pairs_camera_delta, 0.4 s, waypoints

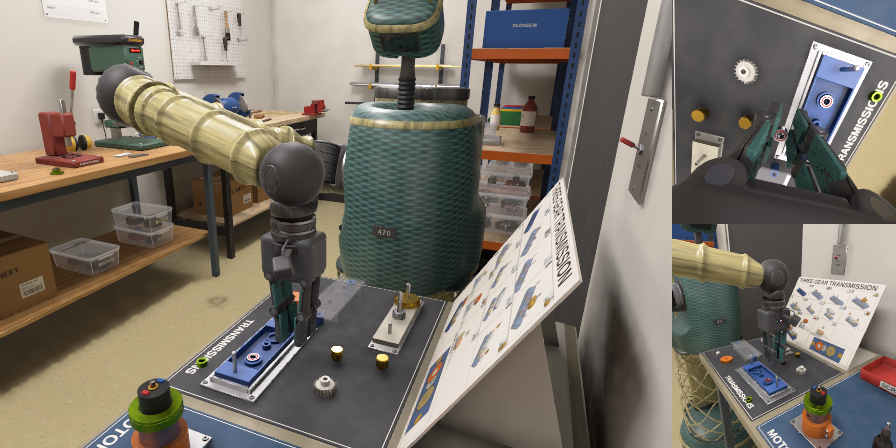R -60 153 687, -1 95 31, -92 -13 37, 18. Camera 429, 1 -95 -32

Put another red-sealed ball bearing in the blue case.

position x=-42 y=+7 z=+33 rotation rx=+0.3 ry=+0.0 rz=+0.2 grip=-8
